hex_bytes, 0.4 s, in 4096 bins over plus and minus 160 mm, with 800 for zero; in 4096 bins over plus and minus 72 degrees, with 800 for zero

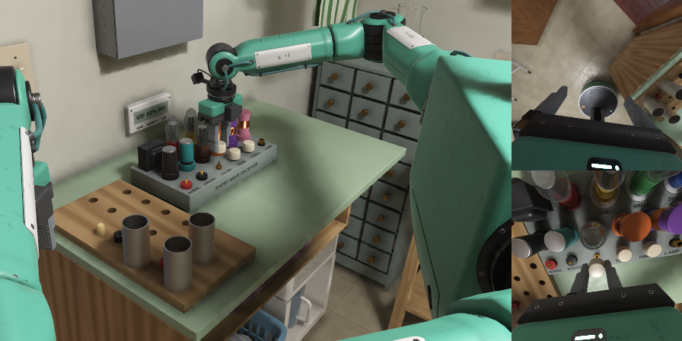R -54 554 1120, 0 100 0, 59 0 81, 30. L -250 408 460, 0 100 0, 14 0 99, 110. Base. Camera 1572, 3 49 87, 100 -6 0

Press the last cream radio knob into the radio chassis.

8018028F07FF7FB7F8FD8800800800800800800000800800800
